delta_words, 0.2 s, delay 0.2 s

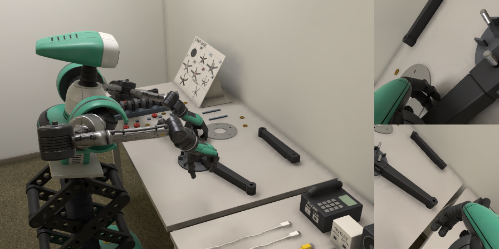R 25 769 1148, 0 100 0, 80 0 60, 50, tips 15 14 124, 23 79 125, 6 79 125, -10 40 66, -22 39 60. L 10 938 1676, -1 99 15, -100 0 -4, 53, tips 15 -16 124, 24 -92 125, 6 -76 125, -10 -40 66, -22 -39 59. Base. Camera 954, -1 46 89, 100 3 0

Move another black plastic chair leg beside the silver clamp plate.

R right 1 away 1 tipaway 0 open 1t500500500i500501500m500500500r500500500l500500500 L left 3 down 3 away 2 tipnear 6 tipleft 1 close 16t501488498i499512500m500506499r500500499l501500499 B500500500
